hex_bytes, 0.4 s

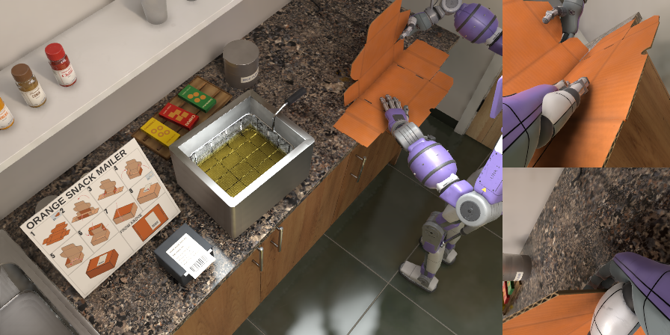R 494 1209 1351, -67 8 -74, -50 69 53, 65, tips 16 7 124, 21 87 125, 4 88 125, -12 87 122. L 481 1367 1075, -1 96 29, 3 29 -96, 32, tips 56 -104 74, 27 -145 95, 5 -156 98, -18 -146 95. Base. Camera 2234, 0 83 55, 100 1 0

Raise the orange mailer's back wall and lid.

80F85F8378067FDB2AB1981095F7CD7FF7387F480179E7ED8037AF800800800800800800800D3D8008008008047FC8027F981C82780480E810800800800
